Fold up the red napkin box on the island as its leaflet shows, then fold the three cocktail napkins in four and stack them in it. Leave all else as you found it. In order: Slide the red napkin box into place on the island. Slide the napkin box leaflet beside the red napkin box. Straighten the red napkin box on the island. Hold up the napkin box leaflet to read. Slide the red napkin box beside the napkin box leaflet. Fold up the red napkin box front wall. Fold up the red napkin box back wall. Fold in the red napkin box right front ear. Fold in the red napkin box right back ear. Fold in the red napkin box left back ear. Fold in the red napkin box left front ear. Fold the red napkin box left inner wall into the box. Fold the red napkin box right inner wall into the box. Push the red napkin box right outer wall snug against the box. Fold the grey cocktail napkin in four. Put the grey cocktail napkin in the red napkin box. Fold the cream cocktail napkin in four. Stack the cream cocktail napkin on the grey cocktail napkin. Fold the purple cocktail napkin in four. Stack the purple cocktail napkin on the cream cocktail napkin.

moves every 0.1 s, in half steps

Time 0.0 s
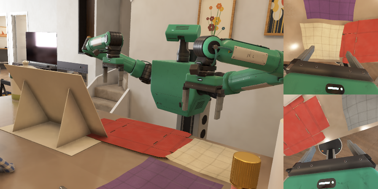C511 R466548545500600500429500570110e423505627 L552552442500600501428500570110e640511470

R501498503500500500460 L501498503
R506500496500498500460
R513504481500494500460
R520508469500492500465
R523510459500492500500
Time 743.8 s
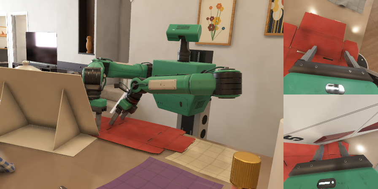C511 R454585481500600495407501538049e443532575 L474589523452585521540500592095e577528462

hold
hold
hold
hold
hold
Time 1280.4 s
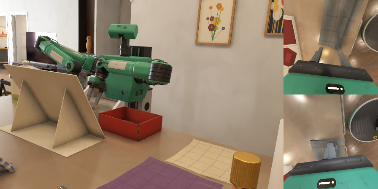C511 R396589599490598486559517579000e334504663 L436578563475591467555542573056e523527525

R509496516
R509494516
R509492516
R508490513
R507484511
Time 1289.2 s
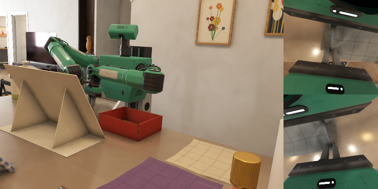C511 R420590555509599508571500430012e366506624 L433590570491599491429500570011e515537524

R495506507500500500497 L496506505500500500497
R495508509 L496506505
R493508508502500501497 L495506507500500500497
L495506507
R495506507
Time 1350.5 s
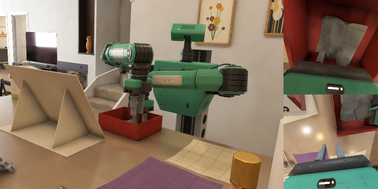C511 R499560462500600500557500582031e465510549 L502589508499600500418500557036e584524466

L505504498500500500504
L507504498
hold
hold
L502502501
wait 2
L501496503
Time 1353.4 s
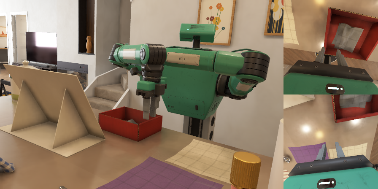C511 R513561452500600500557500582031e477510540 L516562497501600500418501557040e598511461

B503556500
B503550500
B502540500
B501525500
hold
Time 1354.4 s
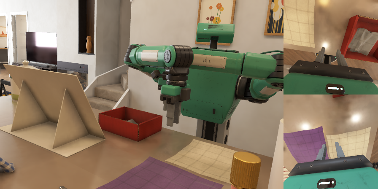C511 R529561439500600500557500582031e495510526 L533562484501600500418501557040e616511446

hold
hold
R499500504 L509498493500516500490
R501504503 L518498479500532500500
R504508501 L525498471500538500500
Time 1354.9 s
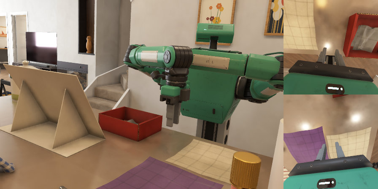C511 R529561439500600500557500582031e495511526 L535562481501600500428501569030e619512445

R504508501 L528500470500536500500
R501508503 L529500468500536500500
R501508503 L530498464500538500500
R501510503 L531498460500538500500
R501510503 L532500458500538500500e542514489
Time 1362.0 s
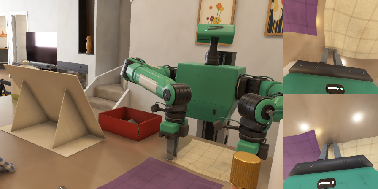C511 R531590439500600499558500581018e492526524 L579591405500600500557500582018e665539439

R502508507500500500495 L504508508500500500496
R504506508 L504508508
R504506508500500500497 L504508508500500500497
R504508508 L504508508
R502508507502500501497 L504508508500500500497
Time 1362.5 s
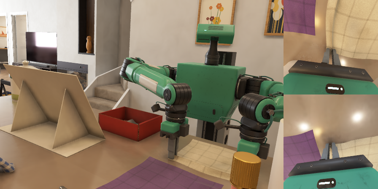C511 R531590440501600499558500581009e491525524 L580591406499600500557501582010e667539440

R502508507 L504508508
R502506507 L502508505501502498495
R503508510 L504508506
hold
L502508505
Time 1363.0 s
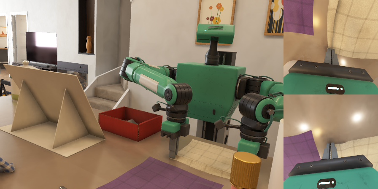C511 R532590441500600500558500581004e491525524 L580591407500600500557500582002e667539440

R501506504500500500500
R501508504
hold
hold
L502508505500500500500
hold
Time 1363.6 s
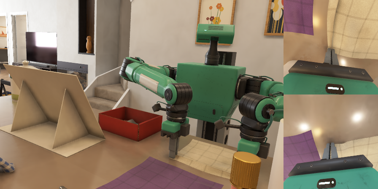C511 R532590441500600499558501581004e491525524 L580591407500600500557501582002e668539440

hold
R501506504 L501506503
R499496504502498501500 L499498502501500498500
R498486506 L499488502
R498478506502500501495 L501478504
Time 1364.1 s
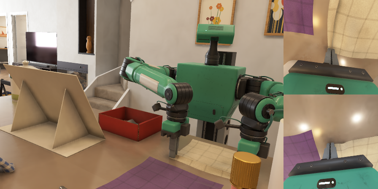C511 R532589441500600500557500582003e491524524 L580590407500600500557500582002e667539440

R499474508500500500500 L499474508
R499474508 L499474508
R497476508 L497474508
R497476508 L497474508
R499474510 L497474509e490482499
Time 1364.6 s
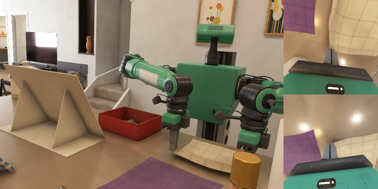C511 R532583442500600500557500582002e490521526 L580584409500600500557500582002e667537440

R498470512 L496472511e488482498
R495468513 L493468513
R493470514 L493468513
R491470514 L492468512
R491468514 L489468513
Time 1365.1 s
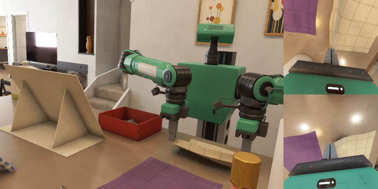C511 R530576445500600500557500582002e488517528 L579576411500600500557500582002e666533440

R490466516 L488466515
R490466517 L490466516
R488466517 L490466517
R488466517 L488466517
R488466517 L486466516
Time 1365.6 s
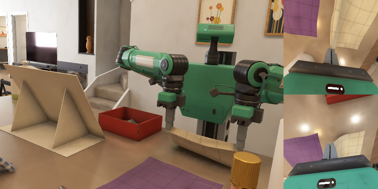C511 R527567448500600500557500582002e485512532 L576567414500600500557500582002e663530440

R486466516 L484466515
R486466516 L486466516
R485464518 L486466516
R485466518 L483466517
R483466517 L481464517e477478500
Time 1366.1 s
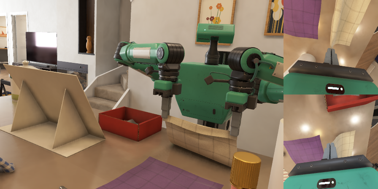C511 R524558452500600500557500582002e482508536 L571559418500600500557500582002e659526439

R483466517 L482466515
R483466517 L484466515
R484468515 L484468515
R482468515 L484468515e478474503
R482470515 L482470515e476460506
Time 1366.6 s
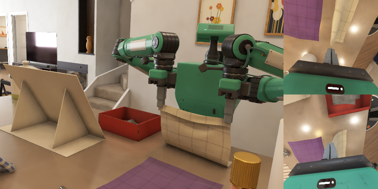C511 R519550456500600500557500582002e480504540 L567551421500600500557500582002e654520440

R484470515 L482468515
R485470514 L485470514
R485470512 L485472512
R485474512 L486474510e479476505
R487474512 L487474512e482468508
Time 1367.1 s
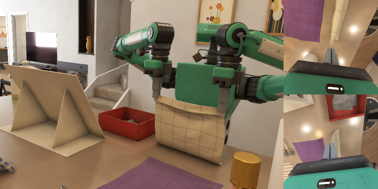C511 R515542458500600500557500582002e478501543 L563543423500600500557500582002e650513442

R488474510 L487474512e482472508
R488476510 L490474511e481480506
R488478509 L491476507
R491480507 L491480507
R494482506 L491480507
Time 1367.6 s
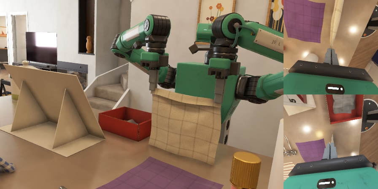C511 R512536460500600500557500582002e478499545 L560537425500600500557500582002e647508443

R494482506e504490501 L494482506e485486505
R494484506 L494484504e489482507
R496490505 L496490505
hold
hold
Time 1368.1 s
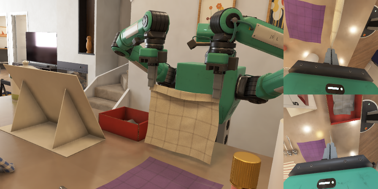C511 R511534461500600500557500582002e478497546 L558534426500600500557500582002e646505444

hold
hold
R501498504
hold
hold
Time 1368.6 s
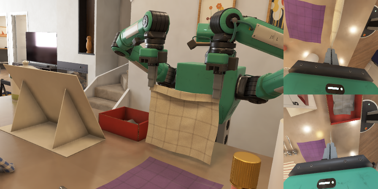C511 R511534460500600500557500582002e478497546 L558535426500600500557500582002e646505444

R502506505 L502504505
R506514508 L506512506
R505518510 L506516508
R507518511499500497500 L505514510
R508516513 L507514515
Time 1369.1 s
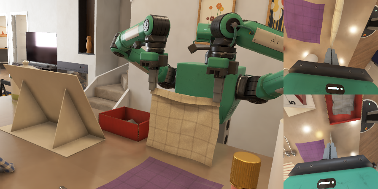C511 R512537462500600500557500582002e476499546 L559538427500600500557500582002e648506444

R510512519 L510512519
R513508522 L513510522
R515506524 L517506523501500498500
R515506524 L517506523
R517506525 L515506524
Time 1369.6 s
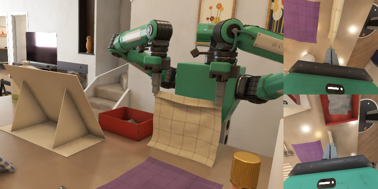C511 R516540467501600500557500582002e474499549 L563541432500600500557500582002e652508443

R517508525 L514508526
R517510525 L517510525e516500502
R517512525 L517512525
R515514524 L517514525
R513518524 L515516524
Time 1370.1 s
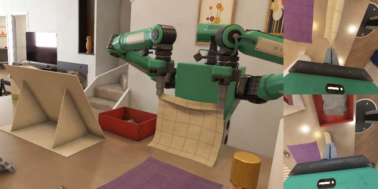C511 R520544473501600500557500582002e471500552 L567544438501600500557500582002e657509444

R513518522 L513518522
R513520522 L513520522
R513522522 L513522522
R512522521 L512522519
R512522519e497502503 L512522519
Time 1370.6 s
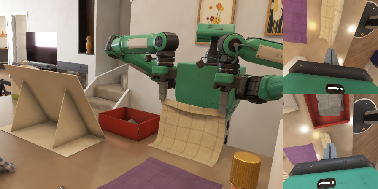C511 R523550478501600500557500582002e469501553 L571550443501600500557500582002e662512443

R510522519e497502501 L512522519
R510522519 L510522519
R511522517 L509522516
R511522517 L509522516
R509522516 L509520516
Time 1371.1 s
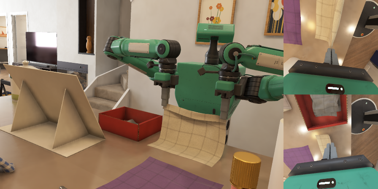C511 R526556482501600500557500582002e467502554 L574557447501600500557500582002e665515443

R507520515 L509520516
R508520513 L510518514
R508520513 L508518513
R508518513 L506518513
R506516513 L506518513e506502500
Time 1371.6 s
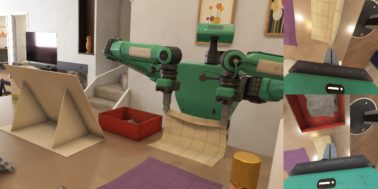C511 R529562485501600500557500582002e466505554 L576562450501600500557499582002e667517443

R504516512 L507514511
R505512510 L505510510
R504506508 L504508508
hold
hold
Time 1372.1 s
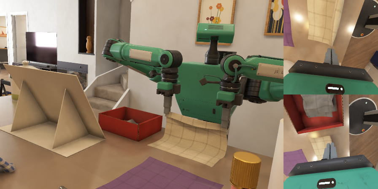C511 R530565487501600500557499582002e466506554 L577565452501600500557499582002e669518443

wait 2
R499504502499500502500 L497502501499502502500
R496508499 L496506501
R495512496 L494510498
R493512495 L493512495
R492514493499500502500 L493514495
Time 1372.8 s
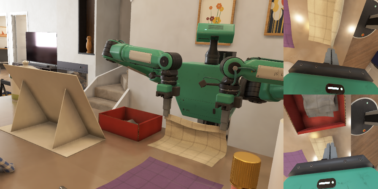C511 R529567486500600500557500582002e466507554 L576568451500600500558500581002e668519443

R492514493 L492512493
R491514490 L491512490
R490512488 L490512488
R488512487 L490512488
R486512486 L488512487
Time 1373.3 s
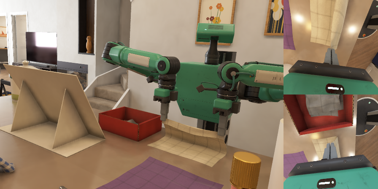C511 R526571482499600500557500582002e466509552 L574572447500600500558500582002e666521442

R486512485 L488512487
R488512485 L486512485
R488514485 L486512485
R486516485 L488514487
R486516486 L488514487
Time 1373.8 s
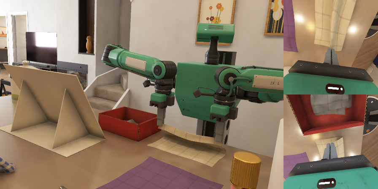C511 R522575477499600500557500582002e466512550 L570576443500600500558500581002e663523441

R488516487 L488516487
R489516490 L490516488
R489518490 L491518488e488502498
R491518490 L491518490
R493518491e503508492 L490516492
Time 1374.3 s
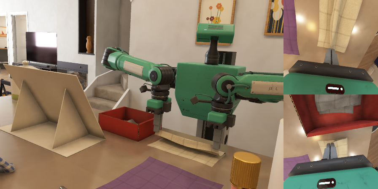C511 R520580473499600500557500582002e466516549 L567581439500600500558500581002e660524440

R492520493 L492518493
R494520494 L496520494
R495518496 L495518496
R495516496 L495516496
R495514496 L496514499
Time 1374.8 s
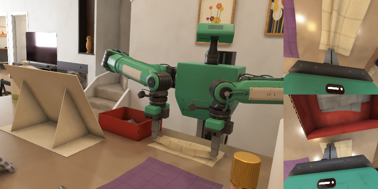C511 R518586471499600500557500582002e466518547 L566586437500600500558500582002e659526439

R497514497 L496514499
R498514499 L496512499
R498512499 L496510499
R497506501
L499500502
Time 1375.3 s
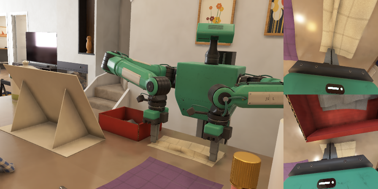C511 R517589470499600500557500582002e466520546 L565590436500600500558500582002e658528439

hold
hold
hold
R499500502 L501502503
R499502502
R501504503 L499504502
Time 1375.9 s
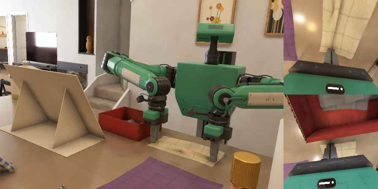C511 R517590470499600500557501582002e466520546 L565590436500600500558500582002e658528439

R501504503 L499502502
L499504502
R499504502
hold
R497504501502500501510 L499502502500500500510
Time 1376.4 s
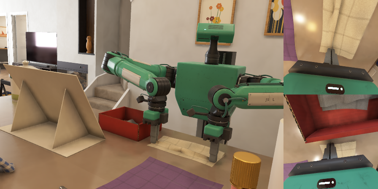C511 R517590470499600500557501582002e466521546 L565590436500600500558500582002e658529439

R496502499502500501507 L498502499500500500507
R496502499500500500506 L497502497500500500508
R496500499 L497500497
R496500499500500500505 L496498499500500500505
R497500497 L495500496
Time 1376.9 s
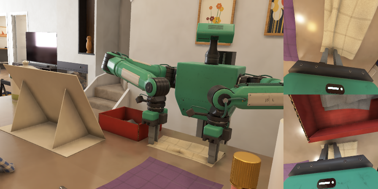C511 R516590469499600500557500582018e466521546 L564590435500600500558500582018e657529439

R497500497500500500505 L497500497498500499505
R497500497 L497502497
R496500499500500500505 L497502497500500500505
R496500499 L497502497
R496500499 L496502499
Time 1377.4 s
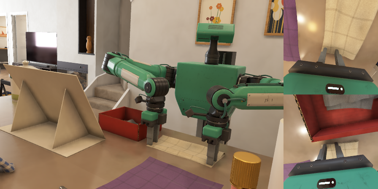C511 R516590468500600500557500582028e467521545 L563590433500600500558500581028e656529439

R498500499 L498502499
hold
hold
R499496502498502499500 L501496503
R499490502 L501492503500498500500
R501486503 L499486502
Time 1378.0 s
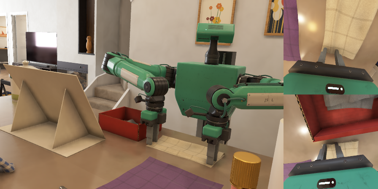C511 R515589467500600500558500581028e466521546 L563590433500600500557500582028e656529439

R501480503 L501480503
R501476503 L501474504
R501470503 L501472504
R501466504 L499466502
R499464504 L499462502
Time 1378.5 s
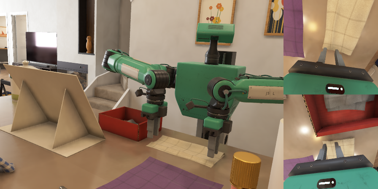C511 R515582468500600500558500581028e467518546 L563583433500600500557500582028e656526439

R499466502 L499464502
R499470502 L501472503
R501482503 L501482503
hold
R499498502
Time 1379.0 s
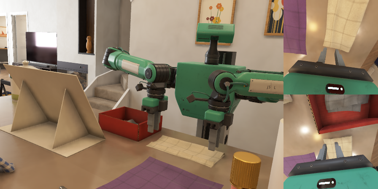C511 R516577468500600500558500581028e467515547 L563578433500600500557500582028e656524439

R499498502
R501498503500502500508 L499498504498498499508
R505496498500516500500 L502498507499484502500
R507494492501530498500 L506496513498470506500e508494503
R511492487501536498500 L510496514498464506500
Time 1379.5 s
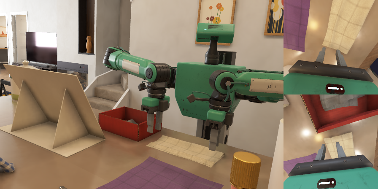C511 R517577466501600500569499572036e468515546 L564578435498600499545502590036e658524440

R514492486502538501500 L509496516500462506500
R514492484502538501500 L507496517500462506500
R515494482500538500500 L508498518498462506500
R517494481500538500500 L510498519498464506500
R520494480500538500500e528492476 L510496520500464506500
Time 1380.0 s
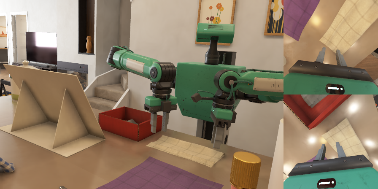C511 R521575460501600502590499543036e474513541 L566577439493600496511504599036e663524440

R520496480502538501500e530490475 L510496520500462506500
R521496478502538501500 L512498521500462506500
R523496476500536500500 L511500523498462506500
R525498477500538500500 L510500525498462506500e511494504
R524498479500538500500 L509498522500462506500e509490505
